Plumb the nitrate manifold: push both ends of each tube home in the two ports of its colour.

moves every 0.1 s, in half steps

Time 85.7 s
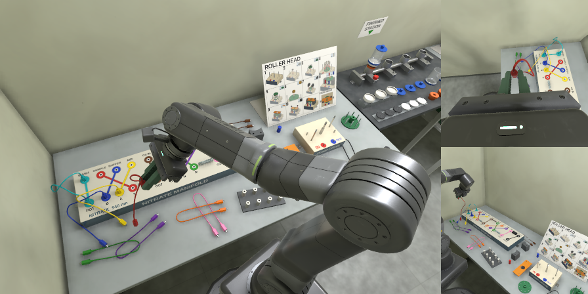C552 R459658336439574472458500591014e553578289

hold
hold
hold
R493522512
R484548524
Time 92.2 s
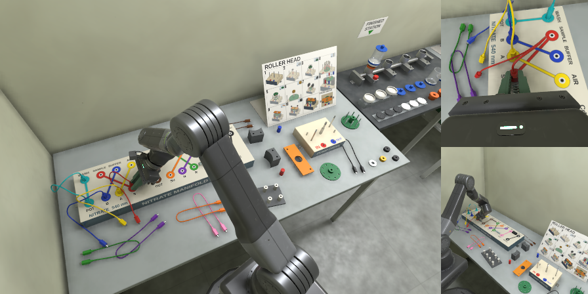C552 R428736376440575472458501591014e495615348

R502498501501500503510
hold
hold
hold
R505496498
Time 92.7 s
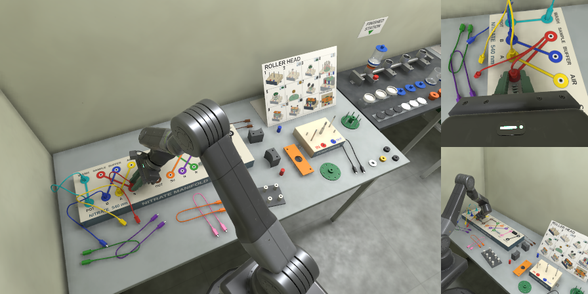C552 R428736377439574472458500591024e495615348

R520478504498500499500
R535460510497504497500
R535460503496512490500
R527472492492520482500
R515486478489524478500
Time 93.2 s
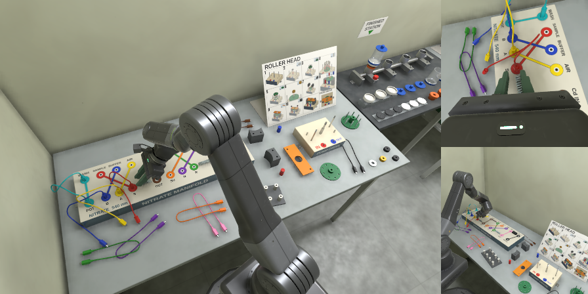C552 R434728377442578474466506594024e500608344

R509496471487524478500
R505500467487524478500
R505502467487524478500
R505502467487524478500
R506504468489524478500
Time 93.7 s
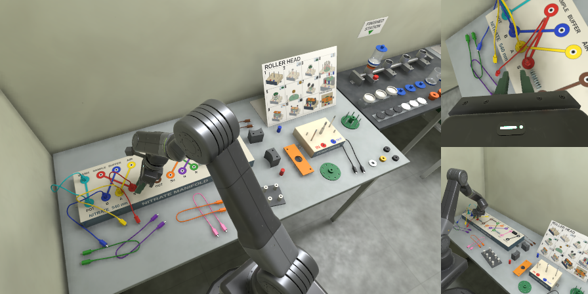C552 R436728369454586476492523597024e498605336

R506504468489524478500
R506504468487524478500
R506506470487524478500
R506508470489524478500
R506510470489524478500
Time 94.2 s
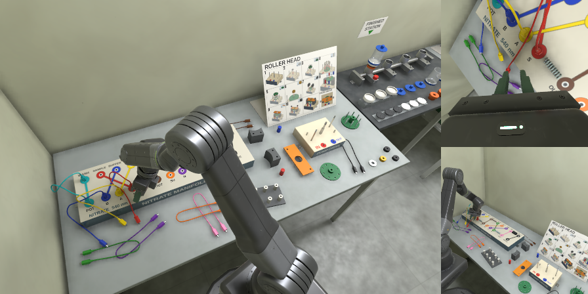C552 R437730361467591475520532593024e495604331

R506510470487526480500
R504514474487524480500
R505516476489522480500
R504514480492518484500
R504510484494514489500
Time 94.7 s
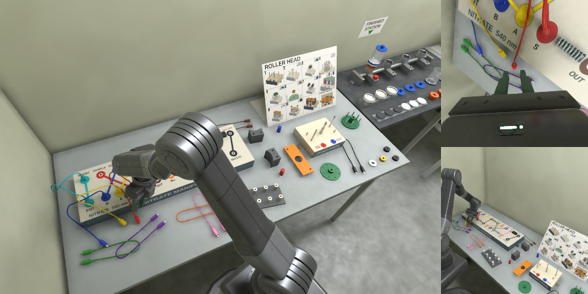C552 R437734354478593471543536583024e490606329

R504506491
R501502496499502497500
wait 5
R503498499
hold
R504498500
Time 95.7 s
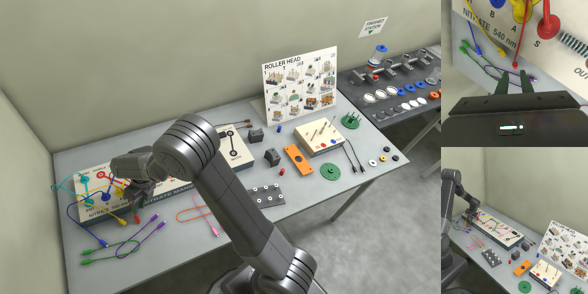C552 R437735353480593470549536580024e489607329

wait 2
R503498499
hold
R501502498
R499520493501502503500
R494540487503504503500
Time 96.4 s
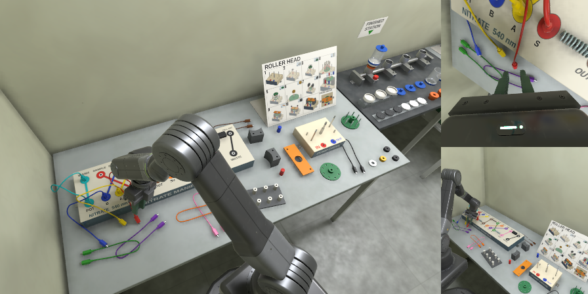C552 R437737352480593471549536580024e489608329

R492548484503506503500
R492546484504506501500
R494536487504504501500
R497522492
R499510497
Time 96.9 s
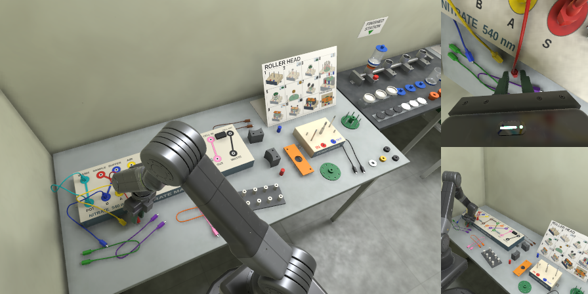C552 R435748349477594474552534578024e483613329

hold
R503498499
R503498499500500500476
hold
hold
hold
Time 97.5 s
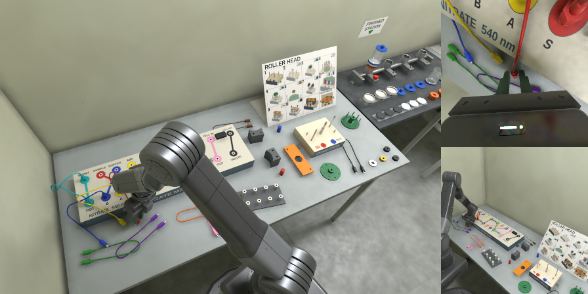C552 R435749349477594474552534579015e482613329

hold
hold
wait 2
R506470507501498503500
R510438513502496505500
R510414513508490512500
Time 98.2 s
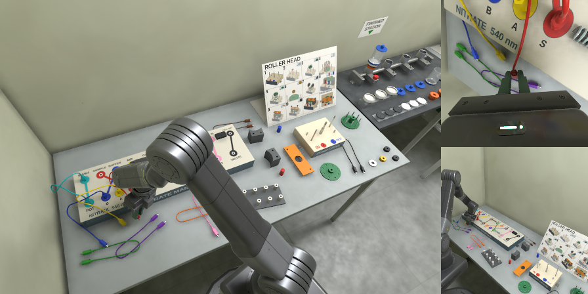C552 R436740351475594475549534580014e486609328

R505402515514482519500
R502398522517478522500
R499404534517478522500
R496422559517478522500
R493440581517478522500
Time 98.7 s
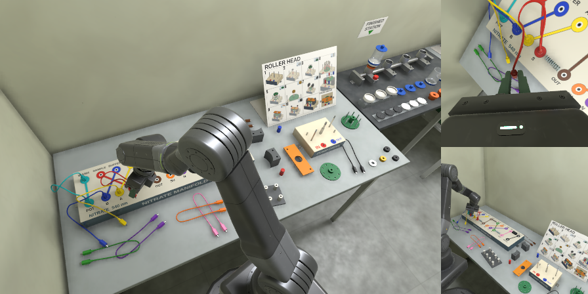C552 R436716361461590483524528593014e503596323

R484462593516478524500
R468478590516480524500
R445492582519480523500
R427498570519478523500
R415508554518478525500
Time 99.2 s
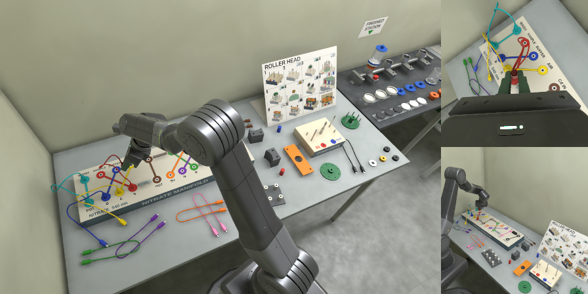C552 R422712384445583488499514599014e501602334

R413520545518480525500
R424542534516480524500
R436564524513482520500
R443574507510490513500
R443570492504496506500
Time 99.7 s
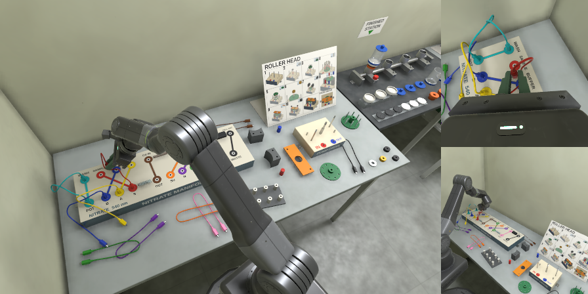C552 R402727391434574488483501599014e488618345

R446546485
R453518488
R473502493
hold
hold
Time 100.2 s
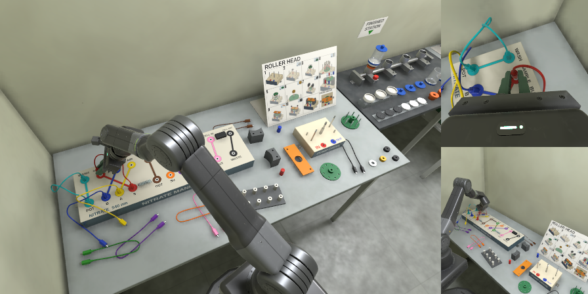C552 R394732389434574488483501599014e481625345

hold
R503498499
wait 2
R502504501
R501512503
R499518502
R500520500
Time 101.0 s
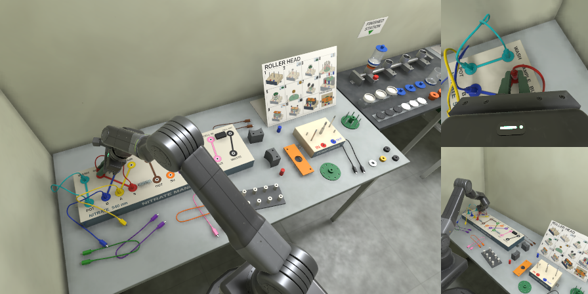C552 R394734390434574488483501599014e481627346

R501524498
R501534498
R501540498501500498500
R501542498
R501542498
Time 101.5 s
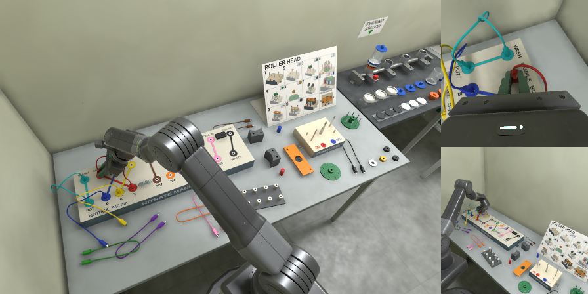C552 R394736390431572488483500599014e480629347

R501538498
R501518498
R501498498
R501492498
hold
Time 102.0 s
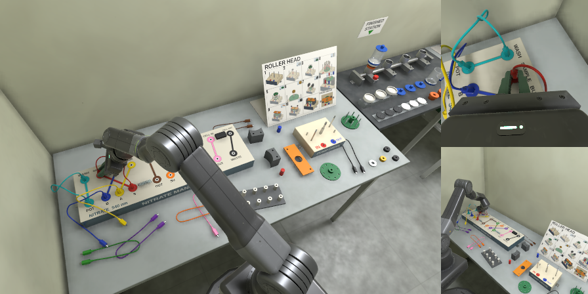C552 R394736390434574488483501599014e480628346

hold
R503494499
R503496499499500502510
hold
hold
hold
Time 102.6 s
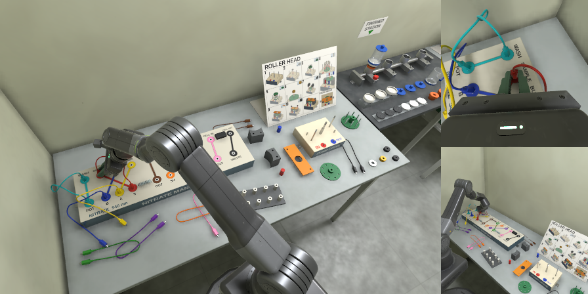C552 R394736390434574488483501599014e480628346

hold
R503500499
R504498500
R518476503501502498500
R535450505500504496500
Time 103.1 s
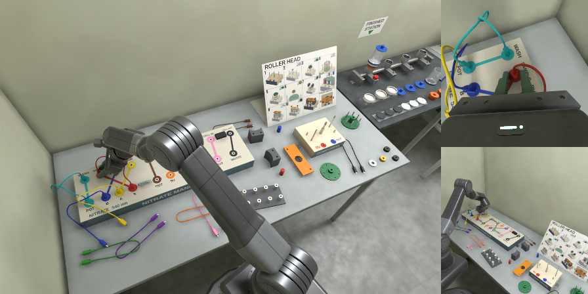C552 R395734390434574489484501599024e481626346

R539430505496510490500
R535422505492518482500
R526418504490524477500
R520418499490524477500
R516420492490524477500
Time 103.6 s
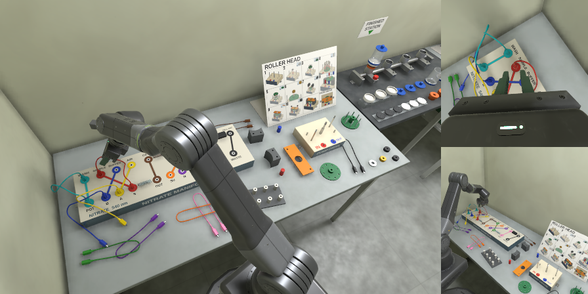C552 R403713391445583493501509600024e489613338

R515426478491524475500
R514444454491524475500
R512464434490524477500
R510484422490524477500
R509500419490524477500
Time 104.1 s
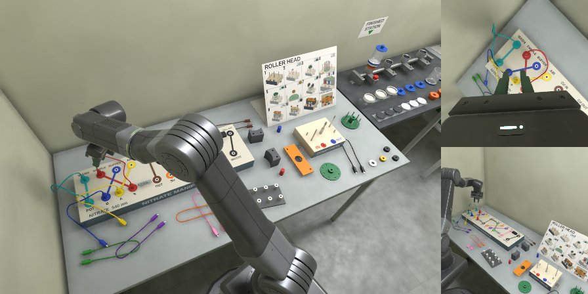C552 R406701378464593495526515595024e491605326

R507512419488524476500
R507518419488524476500
R506522421490524477500
R506524421490524477500
R507530425490524477500
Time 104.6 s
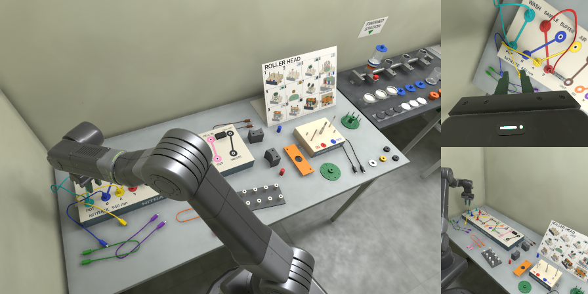C552 R407706356485598491551516585024e486605316

R508538428490524477500
R508544432490524477500
R508550438487524478500
R509558445487524478500
R509564452490524477500
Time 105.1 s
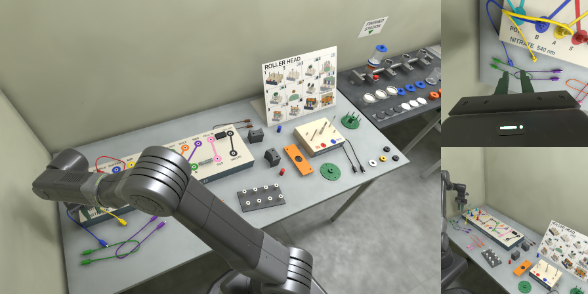C552 R408719338504598482572510569024e476612312

R508566458490524477500
R506564464489522478500
R506556470492516484500
R506544479496512490500
R504522489498506495500
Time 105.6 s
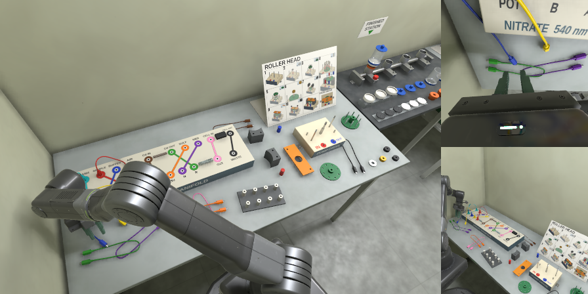C552 R409736329517595473584500554024e466624312

R503504497
hold
hold
hold
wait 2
R502508501497488503500
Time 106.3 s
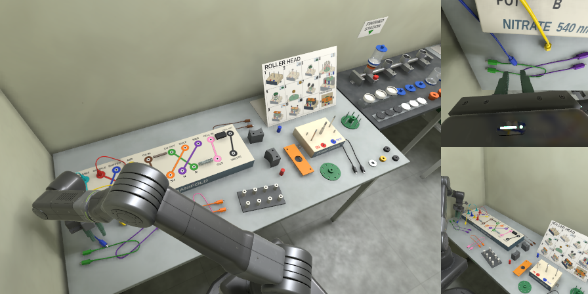C552 R409737328518595472584500555024e466624312

R502520501494476509500
R501526498494470510500
R501524498494468510500
R501524498494468510500
R503524499494468510500
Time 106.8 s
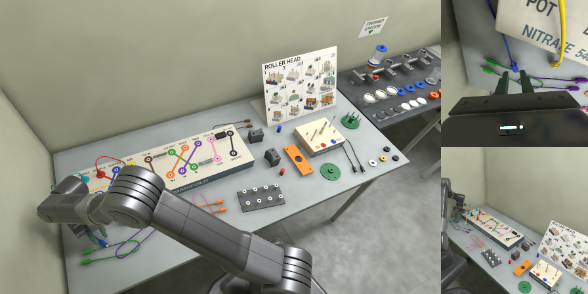C552 R409744328517594472564511576024e464628312

R501524496494468510500
R501524496494472509500
R501524496496484505500
R501520496
R501510498
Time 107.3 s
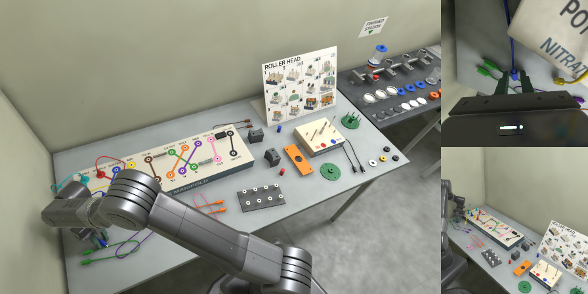C552 R409750327517594471550517585024e461632313

hold
hold
R503498499500500500476
hold
hold
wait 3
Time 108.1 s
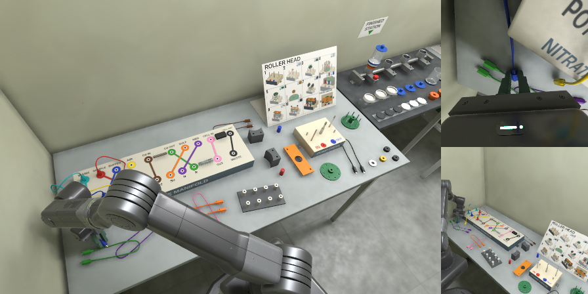C552 R409751327517594471550517585014e461633313

R502468505500498504500
R503438510500494511500
R503420510497488518500
R503418508497482524500
R501418507498480527500
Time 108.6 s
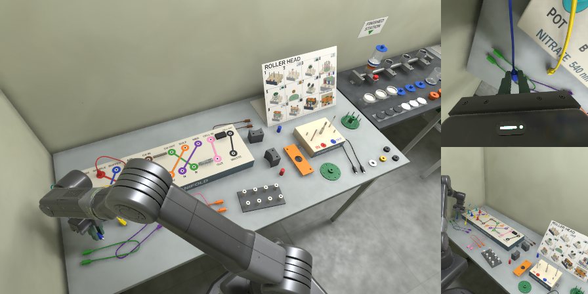C552 R409735329507595471540524589014e469621313

R500420504497478529500
R500422511495478528500
R501424520495478528500
R504432534497478529500
R505440545497478529500
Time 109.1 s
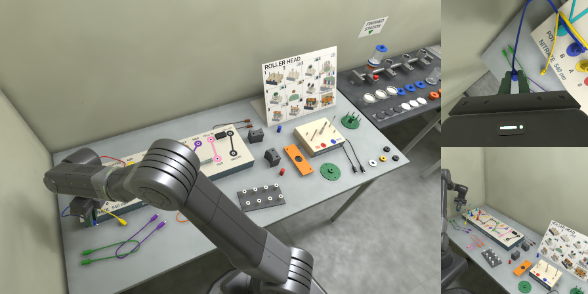C552 R408717333490594468515533593014e483607314

R507450557495480528500
R509462564495480528500
R511474569497478529500
R511480574496478531500
R512486576496478531500
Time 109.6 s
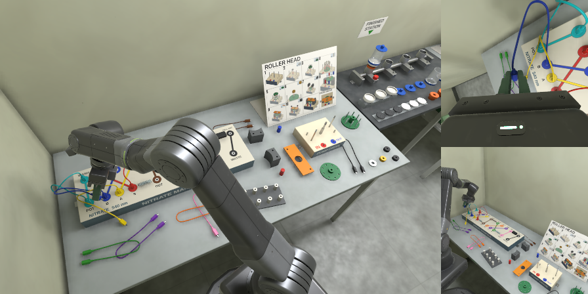C552 R411706352470586460483537592014e490605325

R512490576497478529500
R511492574497480529500
R513494574497480529500
R513496574497478529500
R512498576497478529500
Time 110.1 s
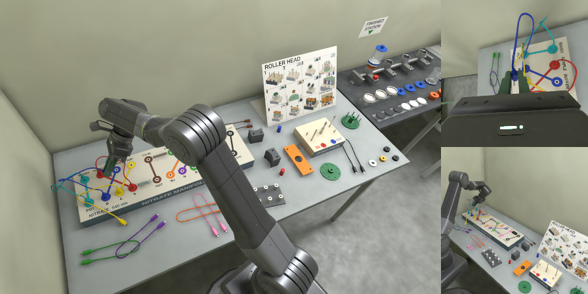C552 R414704373457575450456531584014e493612341

R512502576496478531500
R513504574496478531500
R512508572497480529500
R510516571495480528500
R511530565495478528500
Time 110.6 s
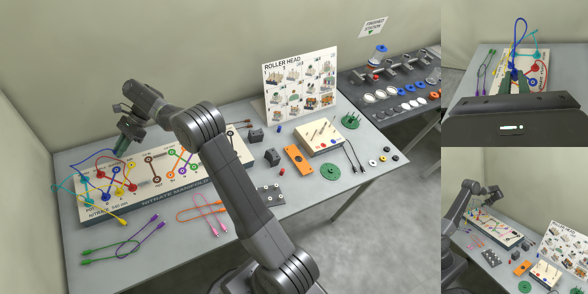C552 R417706393449560438433517572014e493628360

R508544555497478529500
R501562535497480529500
R493578512496482526500
R477582488497488518500
R464574472499496508500
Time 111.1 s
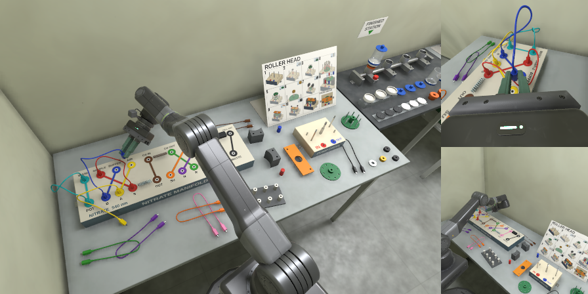C552 R416724401449545427419502558014e490653372

R456546465
R461518469502500501500
R477502482
R494500493500500500500
hold
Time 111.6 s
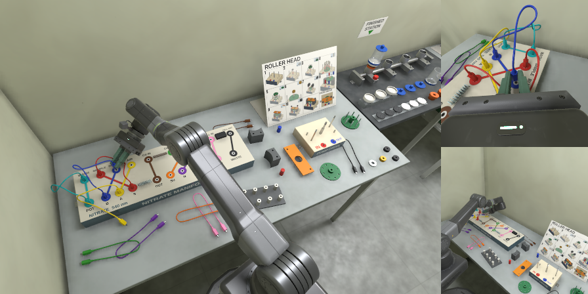C552 R407731395449545427418500558014e485658370

R503498499
hold
hold
hold
R500504500
R498512499
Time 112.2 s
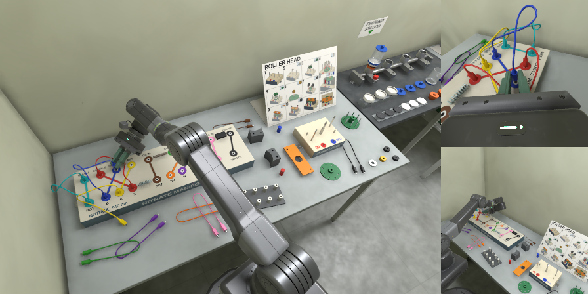C552 R407731395449545427418500558014e485659370

R498518499
R501520498
R501524498
R501534498
R501540498
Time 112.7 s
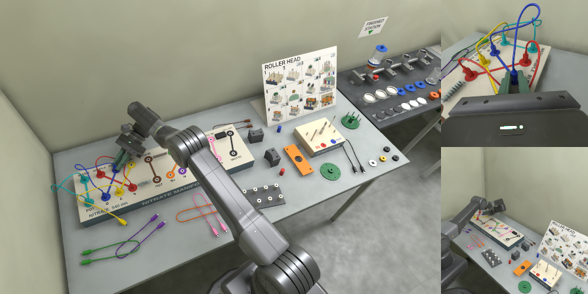C552 R407736396448543426418500557014e484663371

R501540498
R499542497
R499538497
R500518496
R500498496
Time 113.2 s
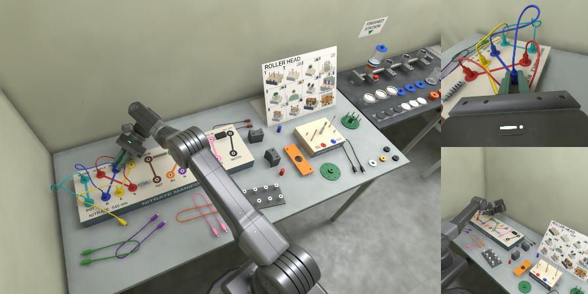C552 R407736396448542426418500558014e484664372

R500494496
hold
hold
R501496498
R501496498500500500510
hold
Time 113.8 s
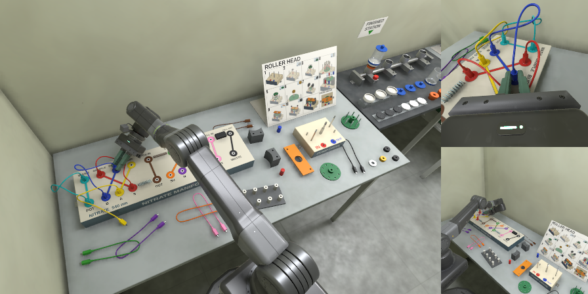C552 R407735396449545427418501558014e484662371

hold
hold
R504498501
R516480515501502498500
R527458528501506496500
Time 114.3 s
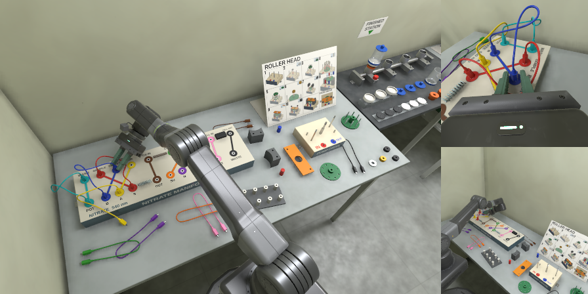C552 R407735396449545427418501558024e485660371

R530438523504516489500
R524428505506524481500
R517424490507526477500
R511430483505528476500
R508434480505528476500
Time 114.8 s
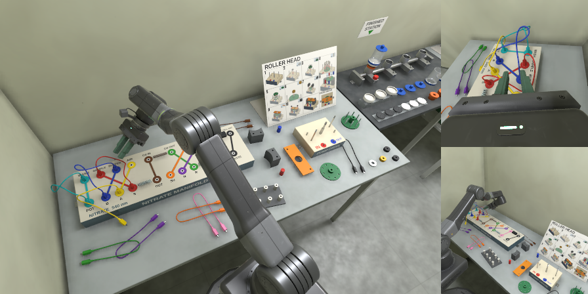C552 R414715398443557441434511574024e492634364

R507434477507528477500
R507434473507528477500
R507436466507528477500
R508444458507528477500
R511450451505528476500
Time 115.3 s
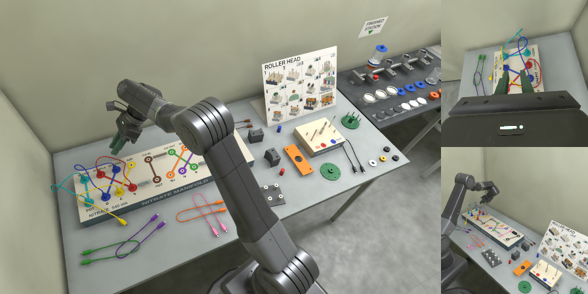C552 R415700391444571459457517589024e498611346

R512464442505528476500
R515480437508526475500
R514498432508526475500
R514512434505528476500
R513524436505528476500
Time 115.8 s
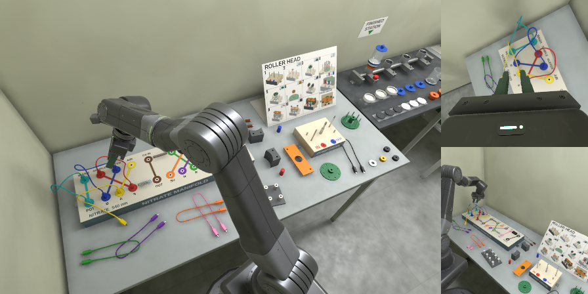C552 R418694375453585477486519597024e502598327

R514530439507528477500
R515536441507528477500
R514542445507528477500
R511548451505528476500
R512552455505530476500
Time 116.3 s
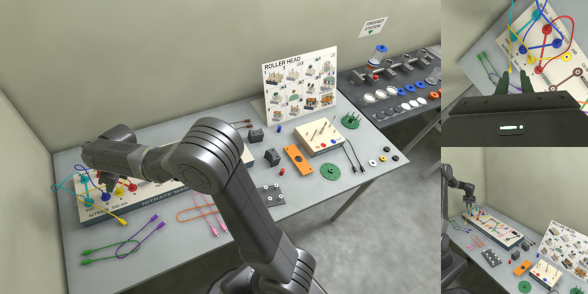C552 R421705359469595493516513598024e498596315

R509556461507530477500
R509558463507528477500
R509560467505528476500
R509562471505528478500
R508562475506528479500
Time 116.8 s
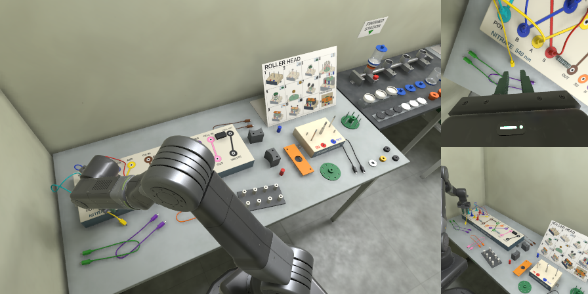C552 R423723348493600504546499589024e487603310

R507560477506528479500
R506552479505522483500
R507542483503516488500
R506522491502508494500
R503506497501502498500
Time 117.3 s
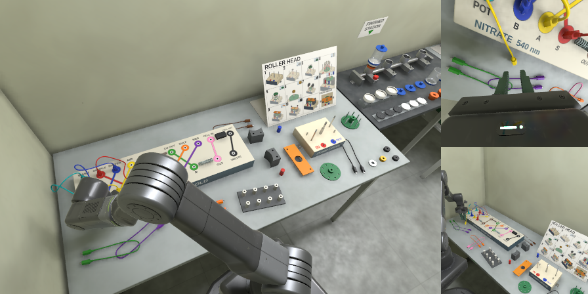C552 R424735343509599508560488579024e476611308

hold
hold
R502498501
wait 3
R501520503501496503500
R500542506503494503500
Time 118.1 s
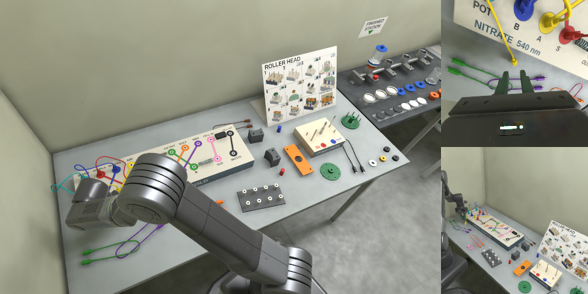C552 R424737344508599508559488580024e475612309

R498550510505494504500
R497546512505494504500
R498534510503496503500
R497522507
R499510504
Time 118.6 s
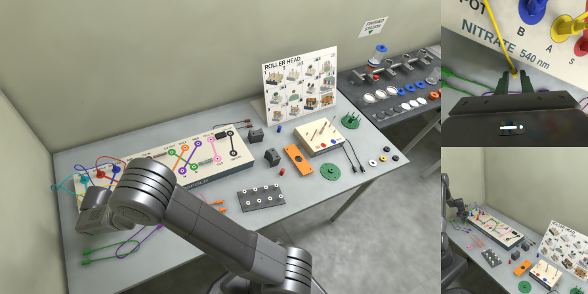C552 R422748346506599512556487582024e470619310

R502502501
hold
R503498499500500500476
hold
hold
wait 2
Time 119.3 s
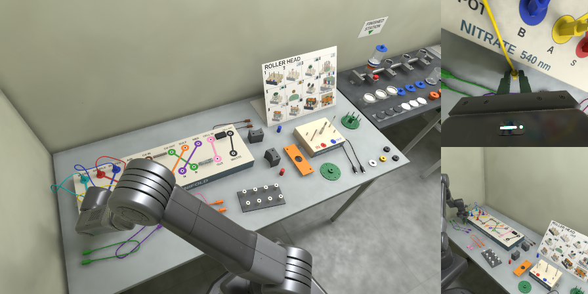C552 R422749346506599512556487582018e470619311

hold
hold
hold
R507468494499498502500
R511438489499494504500
R512416492493486508500
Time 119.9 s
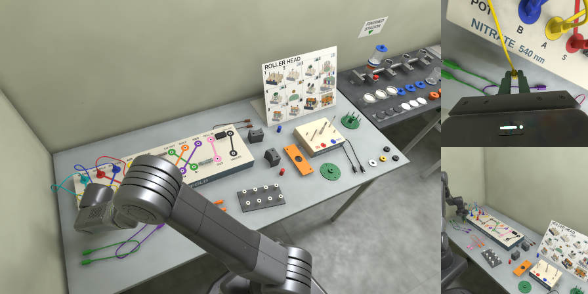C552 R423740345503599511553489584014e474614309

R507412499485476511500
R503412503484470513500
R500414506485470516500
R498416514486472518500
R500420526487472521500
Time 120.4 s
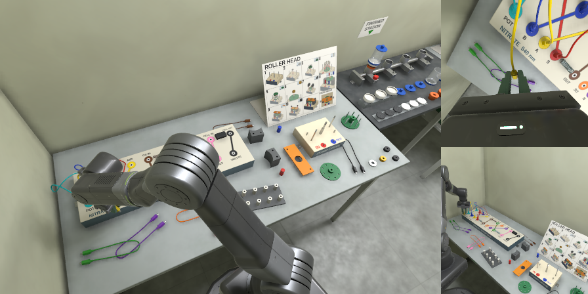C552 R423719346489599497532506595014e490600311

R502428548490474524500
R503438568491474527500
R507456585491474527500
R509472596493476527500
R512486600495476528500
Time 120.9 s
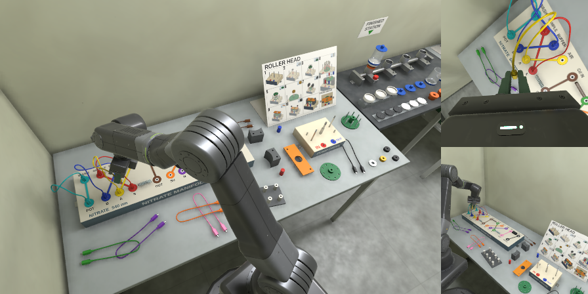C552 R424705366467593484505519598014e500597323

R515492597499476530500
R521498593503478529500
R522500591505480530500
R521506586505480530500
R520512584507480531500
